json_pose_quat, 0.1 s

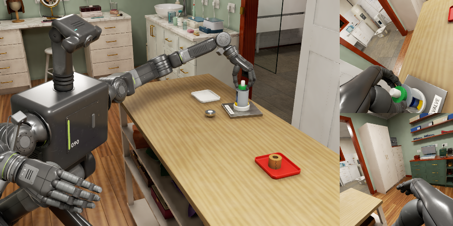R 390 -302 227, 50 65 -58, 87 -42 28, 96, tips 15 -12 123, 21 106 124, 4 106 125, -13 107 122, -28 104 102. L 404 716 129, 0 0 -100, -99 -10 0, 33, tips 18 -23 125, 24 -70 126, 7 -71 126, -10 -40 59, -22 -40 54. Base. Camera 888 -785 699, -46 79 -41, 87 49 -2
{"right": {"position": [0.390, -0.302, 0.227], "rotation": [0.129, -0.717, -0.524, -0.440], "gripper": 0.096, "thumb": [0.015, -0.012, 0.123], "index": [0.021, 0.106, 0.124], "middle": [0.004, 0.106, 0.125], "ring": [-0.013, 0.107, 0.122], "little": [-0.028, 0.104, 0.102]}, "left": {"position": [0.404, 0.716, 0.129], "rotation": [0.002, 0.742, -0.671, -0.002], "gripper": 0.033, "thumb": [0.018, -0.023, 0.125], "index": [0.024, -0.070, 0.126], "middle": [0.007, -0.071, 0.126], "ring": [-0.010, -0.040, 0.059], "little": [-0.022, -0.040, 0.054]}, "base": [0.000, 0.000, 0.000]}

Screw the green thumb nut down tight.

{"right": {"rotation": [0.129, -0.717, -0.524, -0.441]}, "left": {"position": [0.404, 0.718, 0.129], "rotation": [0.002, 0.743, -0.670, -0.001], "gripper": 0.040, "thumb": [0.017, -0.016, 0.125], "index": [0.024, -0.076, 0.126], "middle": [0.007, -0.076, 0.126], "ring": [-0.010, -0.040, 0.060], "little": [-0.021, -0.040, 0.055]}}
